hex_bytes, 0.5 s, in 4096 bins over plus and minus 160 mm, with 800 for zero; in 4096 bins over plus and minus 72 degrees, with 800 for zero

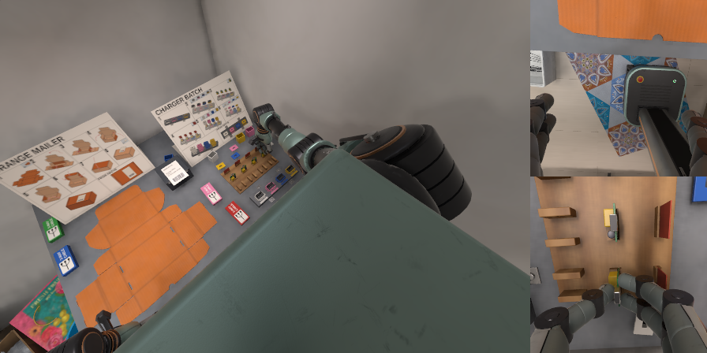R -7 767 596, -1 100 0, -69 0 72, 2, tips 0 -12 146, 12 7 147, -12 8 147. L -332 676 -110, 0 100 0, 72 0 69, 126, tips 0 75 145, 12 -74 147, -12 -74 147. Base. Camera 816, 0 86 50, 100 0 0

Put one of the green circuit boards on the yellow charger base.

7FE80B760800800800FFF80085A7D88007C57EC8007C87F0800800800800800800000800800800800800800800800800800800800
